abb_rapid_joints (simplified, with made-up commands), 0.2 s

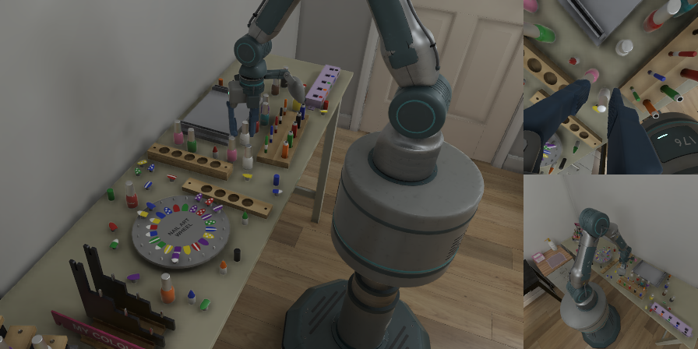R joints -14 26 126 3 28 -127, 441 112 903, -1 2 -100, -66 -75 -1, 34. Torso joints 189. Base. Camera -248 969 1672, 46 -61 -64, -78 -63 5
MoveAbsJ [-14.5,25.8,125.9,3.0,28.4,-127.1], v10, fine, tool0;
g_MoveTo 33.6;
Set_torso [189.2];
Set_base [0.0,0.0,0.0];

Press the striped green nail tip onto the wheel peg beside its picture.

MoveAbsJ [-6.9,25.9,125.7,2.9,29.2,-120.1], v300, fine, tool0;
